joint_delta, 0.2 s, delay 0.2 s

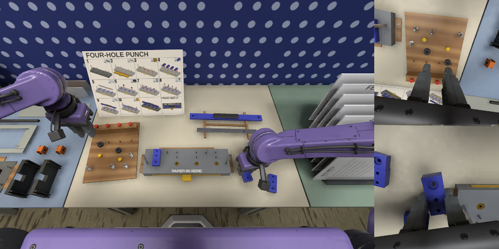R joints 112 57 37 135 -88 -67 84, 331 -216 77, 0 0 -100, -19 98 0, 30. L joints 136 77 40 123 -55 -98 72, 411 326 218, 0 0 -100, 0 100 0, 23. Torso joints 814. Base. Head 0 57. Camera 120 -1 717, 54 0 -84, 0 -100 0

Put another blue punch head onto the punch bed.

R564361610484689460595470 L499500500498499502497500 B500500500
